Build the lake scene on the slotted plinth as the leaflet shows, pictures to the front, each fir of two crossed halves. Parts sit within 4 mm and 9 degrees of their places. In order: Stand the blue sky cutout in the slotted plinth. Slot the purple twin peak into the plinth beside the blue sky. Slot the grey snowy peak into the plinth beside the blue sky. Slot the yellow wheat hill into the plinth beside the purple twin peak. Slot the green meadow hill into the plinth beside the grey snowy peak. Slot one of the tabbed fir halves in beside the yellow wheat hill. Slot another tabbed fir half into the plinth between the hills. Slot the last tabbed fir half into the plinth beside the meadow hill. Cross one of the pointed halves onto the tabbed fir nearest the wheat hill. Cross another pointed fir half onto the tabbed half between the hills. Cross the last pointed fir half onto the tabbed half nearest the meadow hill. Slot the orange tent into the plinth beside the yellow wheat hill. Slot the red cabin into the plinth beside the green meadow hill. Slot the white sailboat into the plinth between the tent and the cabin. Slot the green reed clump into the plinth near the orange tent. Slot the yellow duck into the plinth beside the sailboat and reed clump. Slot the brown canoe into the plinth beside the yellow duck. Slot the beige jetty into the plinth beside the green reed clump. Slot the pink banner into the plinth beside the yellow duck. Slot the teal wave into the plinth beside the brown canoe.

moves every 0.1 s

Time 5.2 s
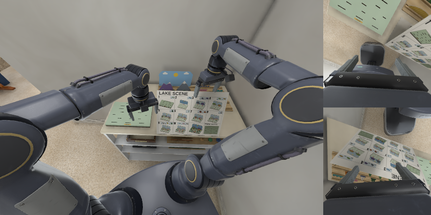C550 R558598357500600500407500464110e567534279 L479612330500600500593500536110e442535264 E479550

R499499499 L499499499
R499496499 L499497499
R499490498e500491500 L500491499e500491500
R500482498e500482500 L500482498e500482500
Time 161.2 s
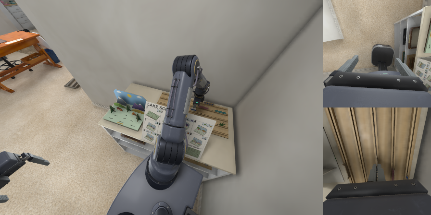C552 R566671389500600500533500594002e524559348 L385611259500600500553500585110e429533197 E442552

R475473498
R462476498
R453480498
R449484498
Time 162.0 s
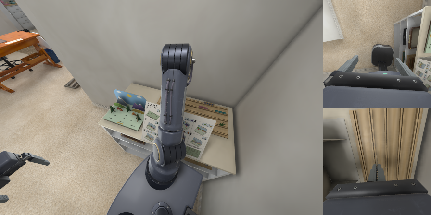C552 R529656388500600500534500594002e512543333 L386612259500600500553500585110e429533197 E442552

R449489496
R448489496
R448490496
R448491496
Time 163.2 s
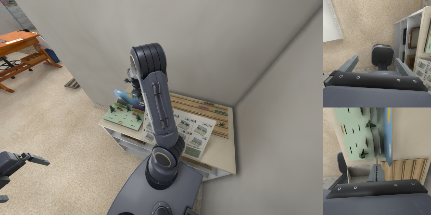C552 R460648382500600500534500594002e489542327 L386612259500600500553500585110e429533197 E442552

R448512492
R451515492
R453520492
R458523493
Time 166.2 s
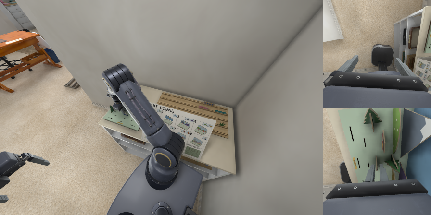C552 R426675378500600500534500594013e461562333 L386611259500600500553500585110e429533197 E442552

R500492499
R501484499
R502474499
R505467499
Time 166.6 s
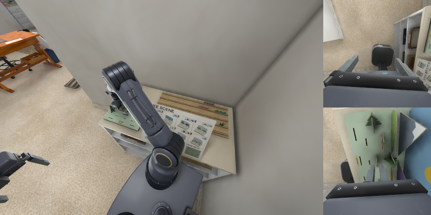C552 R426667377500600500534500594013e463559331 L386611259500600500553500585110e429533197 E442552

R515463499
R526463499
R537465499
R543469498
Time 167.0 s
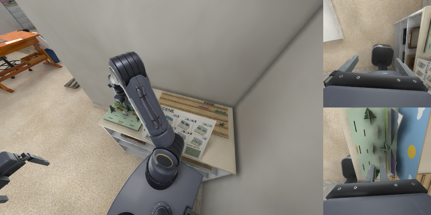C552 R438652377500600500534500594013e474548327 L386611259500600500553500585110e429533197 E442552

R548472497
R549477496
R551481496
R552485495
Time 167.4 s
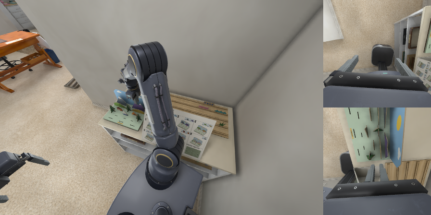C552 R459643376499600500534500594013e491539322 L386611259500600500553500585110e429533197 E442552

R554487494
R554491493
R554494492
R553497492
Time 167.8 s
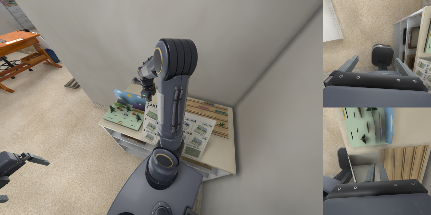C552 R482640373499600500534500594013e509535317 L386611259500600500553500585110e429533197 E442552

R553499491
R554502491
R554504490
R554506489500500499509
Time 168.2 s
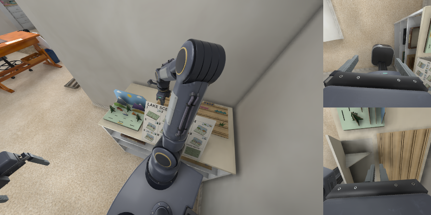C552 R505641370500600500534500594013e523534311 L386611259500600500553500585110e429533197 E442552

R554507488
R553509488
R553510488500500500500
R551511488
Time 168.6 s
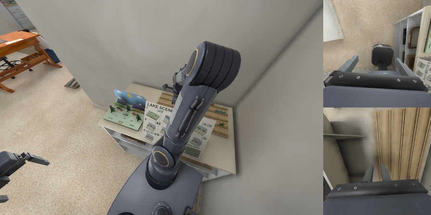C552 R528645365500600500534500594022e529534307 L386611259500600500553500585110e429533197 E442552

R552512487
R552512487
R552512487
R552513488
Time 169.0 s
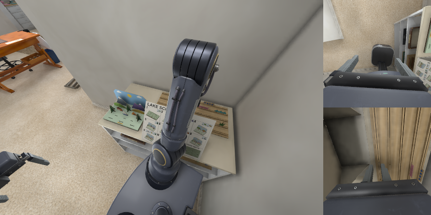C552 R550651360500600500535500594022e521535314 L386611259500600500553500585110e429533197 E442552

R551514488
R552515487
R552514486
R552513486
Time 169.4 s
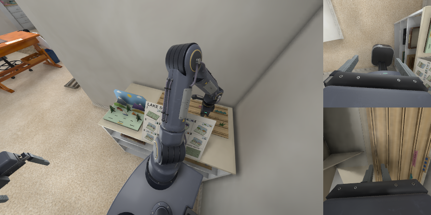C552 R572657355500600500534500594022e518543332 L386611259500600500553500585110e429533197 E442552

R552513486
R552513486
R551513486
R549512486
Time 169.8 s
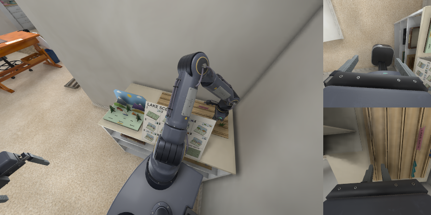C552 R594663349500600500534500594022e530556344 L385611259500600500553500585110e429533197 E442552

R543510488
R537509489
R529507491
R523505493
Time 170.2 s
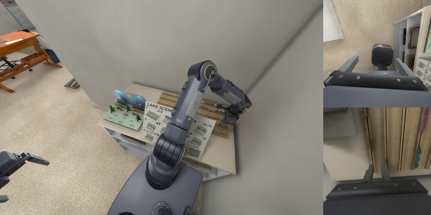C552 R609667345500600500534500594022e542566347 L385611259500600500553500585110e428533197 E442552

R516503496
R511502497
hold
R501499498
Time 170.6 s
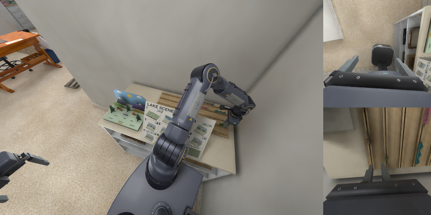C552 R613668345500600500534500594022e546569347 L385611259500600500553500585110e428533197 E442552

hold
R500499499
hold
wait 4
R501502504
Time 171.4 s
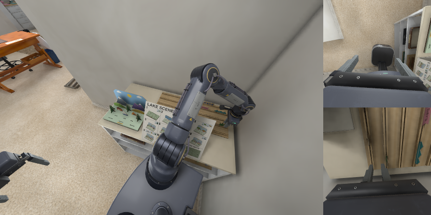C552 R613668345500600500534500594022e546569347 L385611259500600500553500585110e428533197 E442552

R503505510
R506509517
R508512520
R506518515
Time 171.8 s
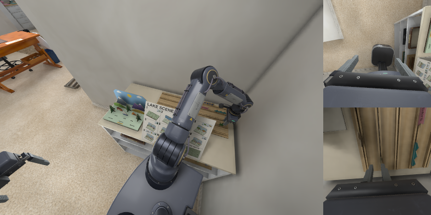C552 R615672351500600500534500594022e547574349 L385611259500600500553500585110e428533197 E442552

R504523509
R502522503
R500519501
R500512500
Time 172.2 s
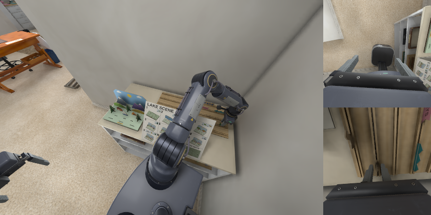C552 R616681354500600500534500594022e550580351 L385611259500600500553500585110e428533197 E442552

R500508499
hold
hold
hold
R500499499500500500478
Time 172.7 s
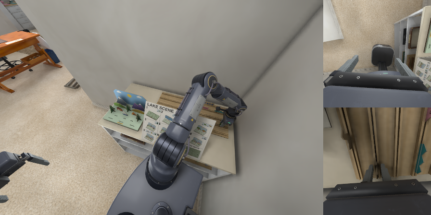C552 R616684354500600500534500594022e551582352 L385611259500600500553500585110e428533197 E442552

hold
hold
hold
hold
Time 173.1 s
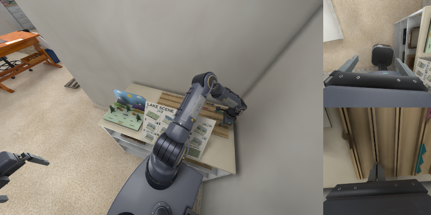C552 R616684354500600500534500594003e551582352 L385611259500600500553500585110e428533197 E442552

hold
R500496499
R500489499
R496482499
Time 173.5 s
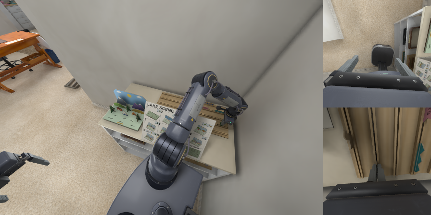C552 R616681354500600500534500594003e550581351 L385611259500600500553500585110e428533197 E442552

R490478499
R479476500
R466476502
R455477503
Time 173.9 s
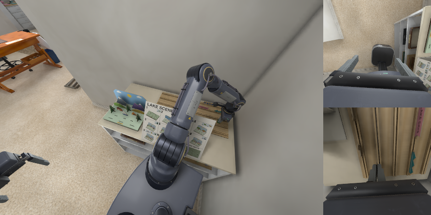C552 R605671355501600500534499594003e542570350 L385611259500600500553500585110e428533197 E442552

R449479504
R447481505
R448483506e464471486
R449484506
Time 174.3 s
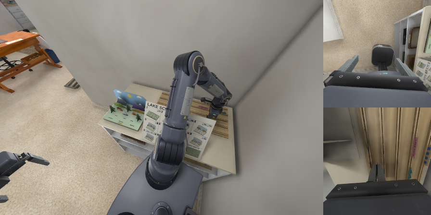C552 R583663357501600500534500594003e526555344 L385611259500600500553500585110e429533197 E442552

R448484507
R449484508
R448484510
R448484510
